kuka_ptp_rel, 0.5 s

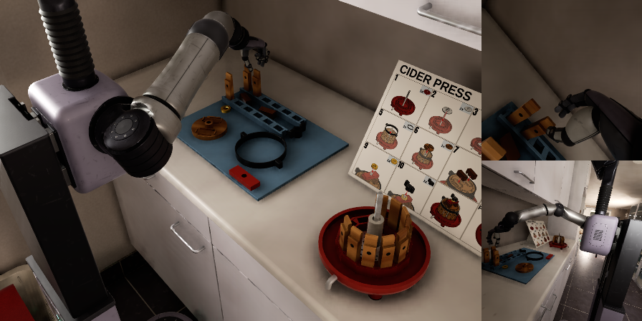R joints 112 -19 44 53 -84 -48 79, 620 170 127, 11 -1 -99, 99 -1 11, 25, tips 12 20 104, 20 59 105, 6 58 105, -9 34 55. Torso joints 841. Base. Camera -233 -891 868, 46 63 -63, 78 -63 -7

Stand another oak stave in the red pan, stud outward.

PTP_REL {A1 -2.77, A2 0.49, A3 1.37, A4 -0.44, A5 -3.95, A6 -0.52, A7 1.24}
GRIP(25.5)
